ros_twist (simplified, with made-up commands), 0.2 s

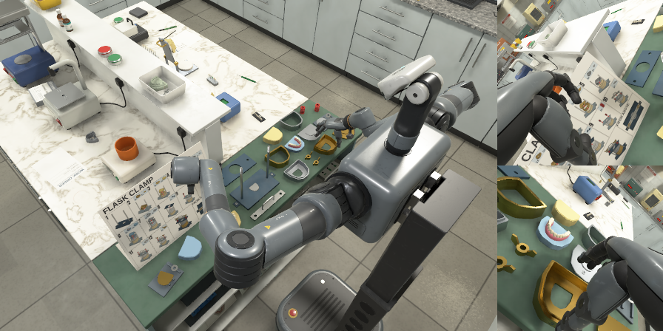R 441 -354 956, 8 1 -100, 98 16 8, 94, tips 17 -9 123, 29 101 125, 6 103 125, -18 103 121. L 514 339 1212, 5 3 -100, -89 46 -3, 30, tips 17 -15 108, 27 -78 109, 6 -44 75, -13 -40 67. Base. Camera -144 700 2180, 46 -44 -78, -69 -72 0

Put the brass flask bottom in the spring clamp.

right_twist: {linear: {x: 0.000, y: 0.000, z: 0.000}, angular: {x: 0.00, y: 0.00, z: 0.00}}
right_gripper: {position: 0.094}
right_thumb: {thumb_x: 0.000, thumb_y: 0.000, thumb_z: 0.000}
right_index: {index_x: 0.000, index_y: 0.000, index_z: 0.000}
right_middle: {middle_x: 0.000, middle_y: 0.000, middle_z: 0.000}
right_ring: {ring_x: 0.000, ring_y: 0.000, ring_z: 0.000}
left_twist: {linear: {x: -0.049, y: 0.138, z: -0.170}, angular: {x: 0.01, y: -0.02, z: -0.29}}
left_gripper: {position: 0.029}
left_thumb: {thumb_x: 0.000, thumb_y: 0.000, thumb_z: 0.000}
left_index: {index_x: 0.000, index_y: 0.000, index_z: 0.000}
left_middle: {middle_x: 0.000, middle_y: 0.000, middle_z: 0.000}
left_ring: {ring_x: 0.000, ring_y: 0.000, ring_z: 0.000}
cmd_vel: {linear: {x: 0.000, y: 0.000}, angular: {z: 0.00}}
